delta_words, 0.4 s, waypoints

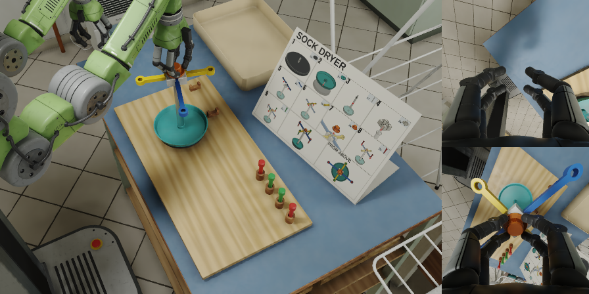R -116 831 887, 0 100 0, 49 0 87, 21, tips 18 -19 146, 18 18 146, -18 18 146, -18 -18 146. L -389 955 1135, 0 100 0, 99 0 -12, 31, tips 19 24 147, 18 -24 147, -18 -24 147, -18 24 147. Base. Camera 1108, 0 80 60, 100 0 0

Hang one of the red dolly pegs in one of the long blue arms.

R up 33 tipaway 0 open 7t500497501i500505501m500505501r500496501 L right 0 tipaway 0 close 1t500499500i500500500m500500501r500500501 B500500500
